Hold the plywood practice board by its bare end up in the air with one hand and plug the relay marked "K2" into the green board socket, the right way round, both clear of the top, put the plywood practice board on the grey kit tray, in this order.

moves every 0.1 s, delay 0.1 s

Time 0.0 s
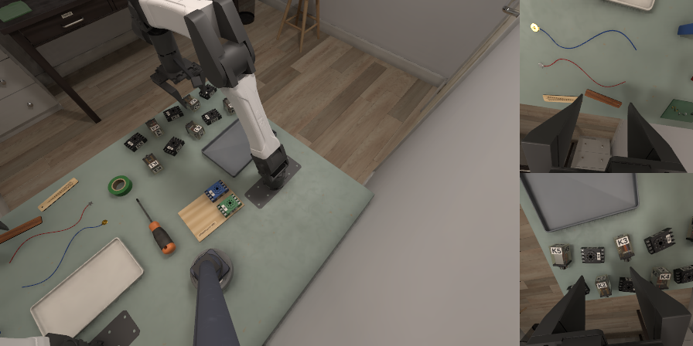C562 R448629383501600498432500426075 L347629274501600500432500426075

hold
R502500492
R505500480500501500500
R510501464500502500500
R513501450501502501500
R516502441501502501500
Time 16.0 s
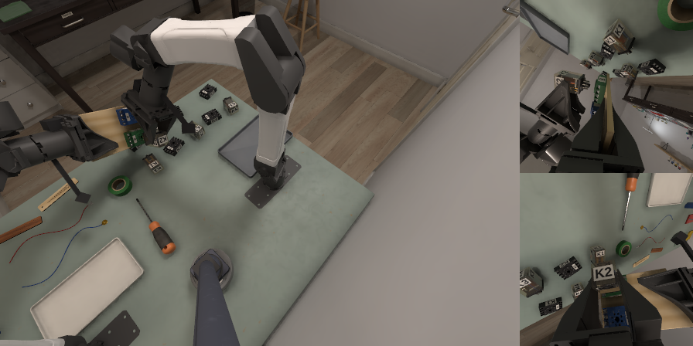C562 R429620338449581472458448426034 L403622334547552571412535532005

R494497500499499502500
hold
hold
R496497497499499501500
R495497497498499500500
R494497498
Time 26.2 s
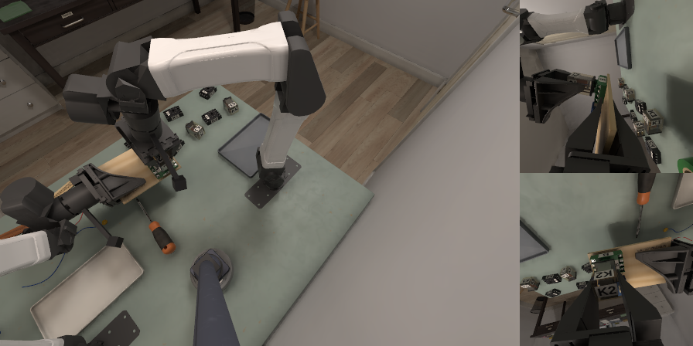C562 R440614317463591517429484431034 L425626313573510567474595515025

R496494499
R497494500 L499493500
R501493504 L492493493
R508492510 L484495483502500501505
R516492519 L471497472501499501500
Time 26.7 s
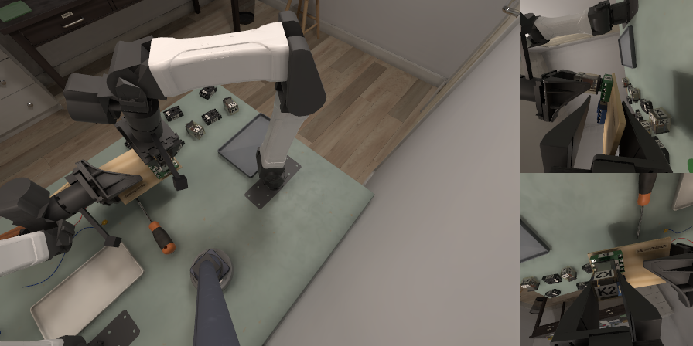C562 R441614318464592517429485431034 L424624312574508567473595519055

R524493527500499503500 L463497465499498501511
R531497535499498501500 L461490463
R536502540498497499500 L463482464499500500509
R540506542498497496500 L472477470
R542508543498496495500 L480476479
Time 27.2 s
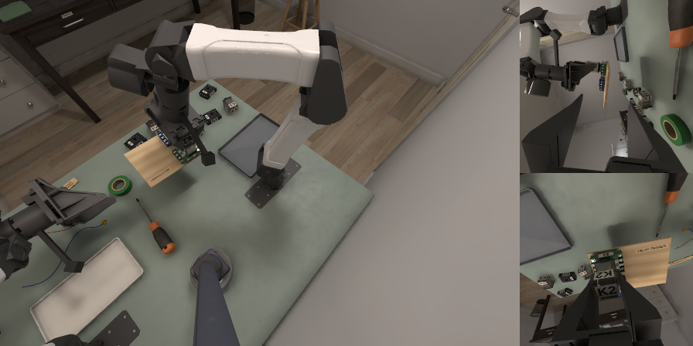C562 R454615332467593514430486430034 L408621298572510569471594516075

R542509543497495494500 L489482488501500499500
R541510542497495494500
R538512540497496494500
R537514538498496494500
R535517535497496494500 L498495500
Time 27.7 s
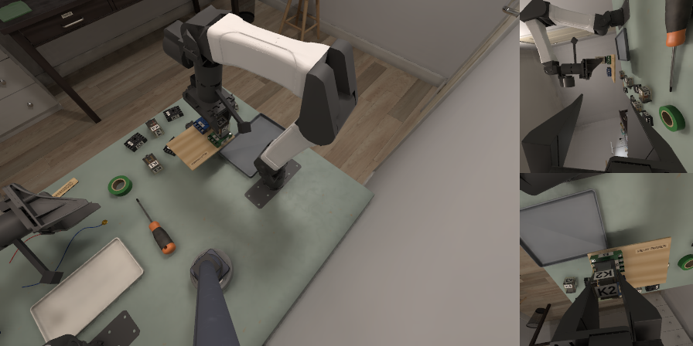C562 R473621350479597508434492426034 L405617294572510569472595516075

R534520532497496494500
R531522530497497494500
R529523528498497495500
R523520523498498496500
R518515517
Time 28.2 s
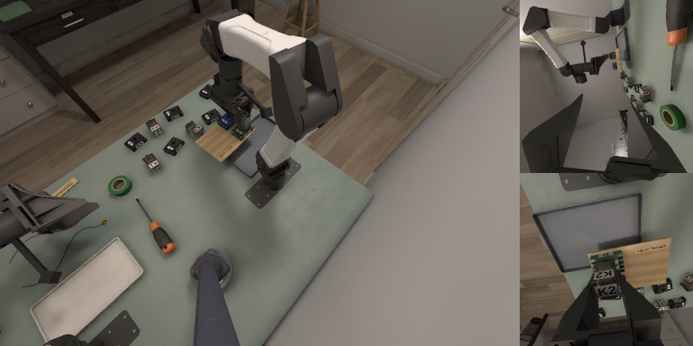C562 R487630364489599504437496422034 L405617294572509569472595516075

R510508510499499499500
hold
hold
hold
R510500499500501500500
R521501499501502500500
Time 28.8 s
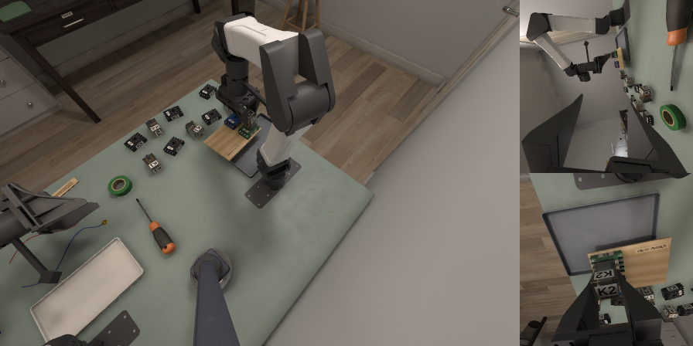C562 R491634367491600503438496422034 L405617294572509569472595516075

R533501498501503500500
R540502498502503500500
R539505497501503500500
R533509496501502500500
R520513496
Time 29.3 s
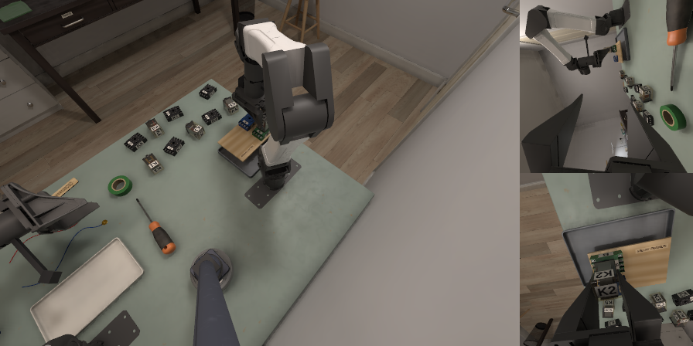C562 R504635367493600504435498424034 L405617294572509569472595516075

R509516497
R502517499
R500516499
R499512500
R499509500
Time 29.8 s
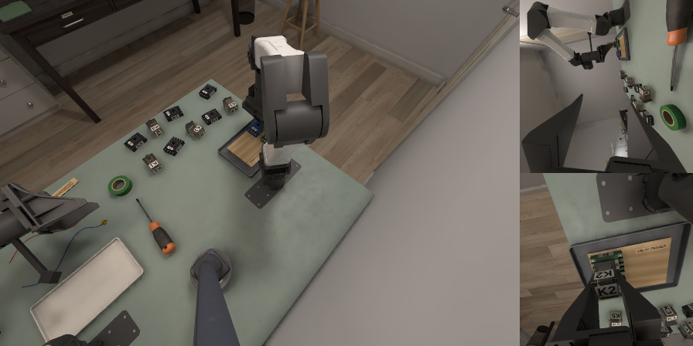C562 R510642366493600504434499424034 L405617294572509569472595516075

hold
hold
R500500500500500500500
hold
hold
hold
R500501500500500500540
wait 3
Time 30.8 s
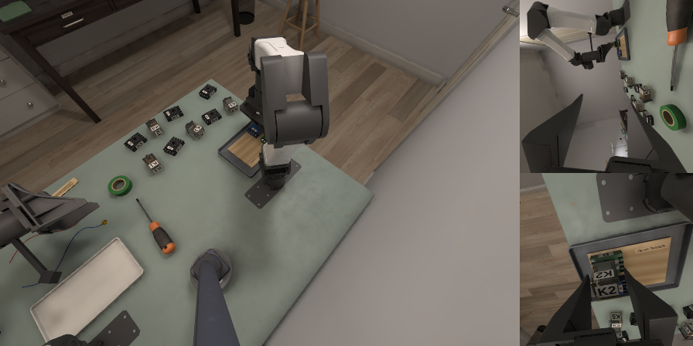C562 R510642366493600505435499424067 L405616294572509569472595516075

R500500500
R499493500
R499483499
R499465499
R500449499
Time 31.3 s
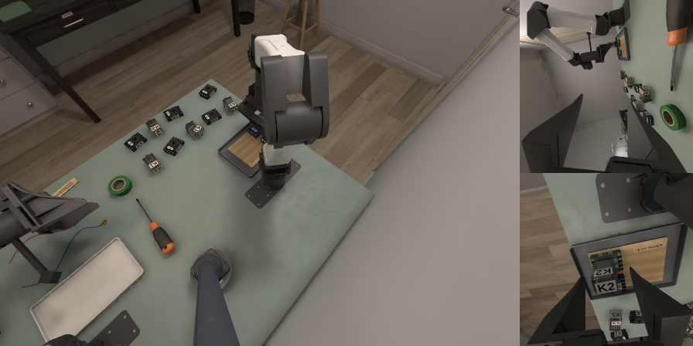C562 R510639365494600504434499425074 L405616294572509569472595516075

R501446499
R500455499
R500471499
hold
hold
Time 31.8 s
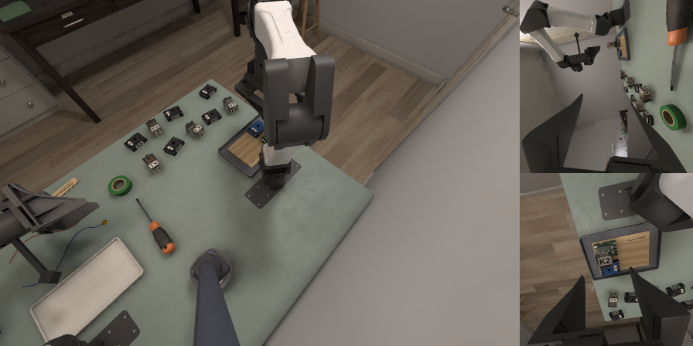C562 R510621365493600505434499425074 L405616294572509569472595516075

hold
hold
hold
hold
hold
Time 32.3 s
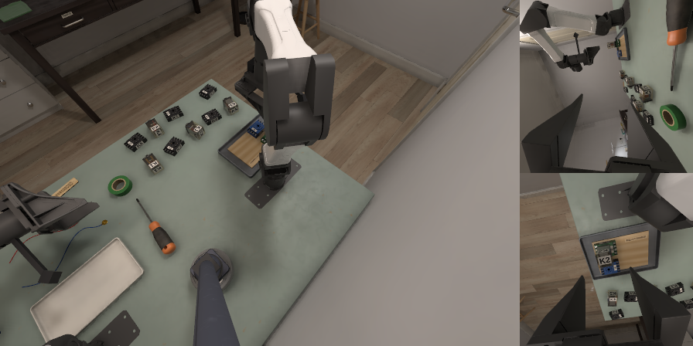C562 R510621365493600505434499425074 L405616294572509569472595516075

hold
hold
hold
hold
hold
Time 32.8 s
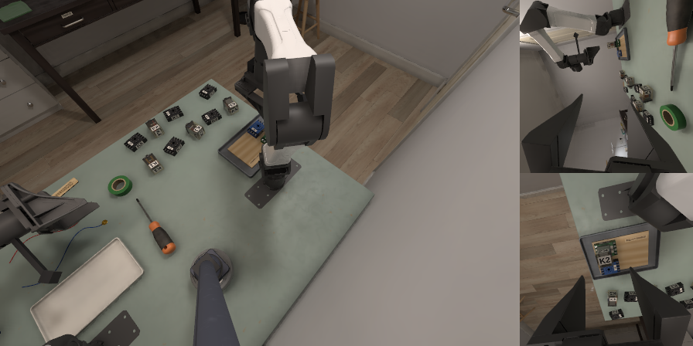C562 R510621365493600505434499425074 L405616294572509569472595516075

done
